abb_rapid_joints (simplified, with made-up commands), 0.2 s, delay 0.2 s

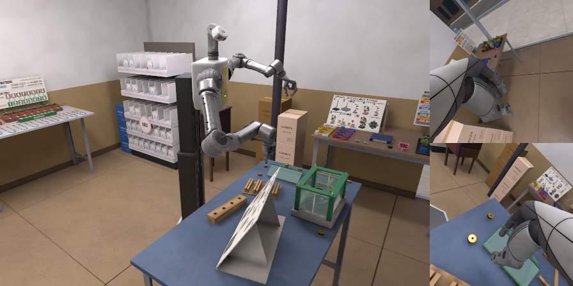R joints 14 55 -48 131 58 -57 -23, 397 -163 133, 1 1 -100, 12 99 1, 21, tips 14 24 134, 16 76 135, 7 47 80, -11 43 72. L joints 6 94 -14 133 52 -62 67, 522 457 385, 0 0 -100, -98 -19 0, 18, tips 16 -34 134, 26 -68 135, 7 -68 135, -11 -44 71. Torso joints 901. Base. Camera 441 -1721 851, -21 91 -37, 98 21 -2
T_ROB_R: MoveAbsJ [13.9,54.6,-47.9,131.4,58.3,-57.0,-23.0], v10, fine, tool0;
T_ROB_R: g_MoveTo 21.0;
T_ROB_R: Set_thumb [14.3,24.3,133.9];
T_ROB_R: Set_index [16.3,76.1,135.1];
T_ROB_R: Set_middle [6.9,47.0,80.3];
T_ROB_R: Set_ring [-10.7,43.3,71.5];
T_ROB_L: MoveAbsJ [5.6,93.6,-14.4,132.8,52.4,-62.3,66.6], v10, fine, tool0;
T_ROB_L: g_MoveTo 17.5;
T_ROB_L: Set_thumb [15.8,-34.0,134.0];
T_ROB_L: Set_index [25.8,-67.8,135.0];
T_ROB_L: Set_middle [6.9,-67.7,135.0];
T_ROB_L: Set_ring [-10.7,-43.9,71.4];
Set_torso [900.5];
Set_base [0.0,0.0,0.0];

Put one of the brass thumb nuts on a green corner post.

T_ROB_R: MoveAbsJ [17.1,48.8,-57.2,125.0,61.5,-58.1,-39.6], v200, fine, tool0;
T_ROB_R: g_MoveTo 21.2;
T_ROB_R: Set_thumb [14.1,24.2,133.9];
T_ROB_R: Set_index [16.5,75.9,135.1];
T_ROB_R: Set_middle [7.0,47.0,80.4];
T_ROB_R: Set_ring [-10.7,43.3,71.1];
T_ROB_L: MoveAbsJ [5.5,93.7,-14.2,132.9,52.6,-62.2,66.6], v10, fine, tool0;
T_ROB_L: g_MoveTo 17.8;
T_ROB_L: Set_thumb [15.7,-33.9,134.0];
T_ROB_L: Set_middle [6.9,-67.8,135.1];
T_ROB_L: Set_ring [-10.7,-43.9,71.6];
Set_base [0.0,-0.1,0.0];
